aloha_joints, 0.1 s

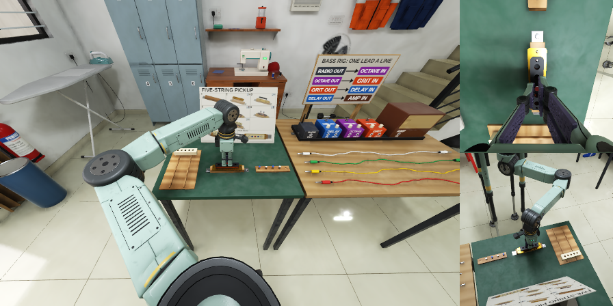R joints -42 95 84 102 84 95 38, 722 -78 53, 0 0 -100, -99 15 0, 6. Torso joints 619. Base. Camera 238 -13 549, 73 -12 -67, -16 -99 0
[-0.741, 1.650, 1.463, 1.785, 1.471, 1.659, 0.666, 0.05, 0.619, 0.000, 0.000, 0.000]

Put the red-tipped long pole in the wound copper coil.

[-0.743, 1.650, 1.463, 1.786, 1.471, 1.659, 0.668, 0.15, 0.619, 0.000, 0.000, 0.000]
